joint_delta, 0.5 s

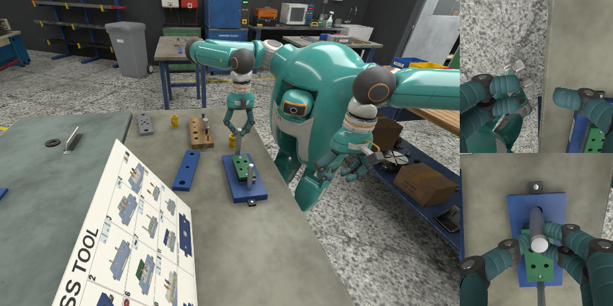R joints 98 43 -66 114 97 -95 -62, 365 -34 146, -1 0 -100, -90 44 1, 8, tips 0 -13 145, 12 14 147, -12 11 146. L joints 96 100 -73 126 -72 87 22, 348 330 176, 0 0 -100, 89 -45 0, 30, tips 0 24 130, 12 -23 131, -12 -23 131. Torso joints 471. Base. Camera 834 517 553, -51 -65 -57, -80 60 3

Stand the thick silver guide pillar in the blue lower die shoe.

R495502491491506514487492t500518491i500482492m500487494 Lt500500500i500500500m500499500 B500500500
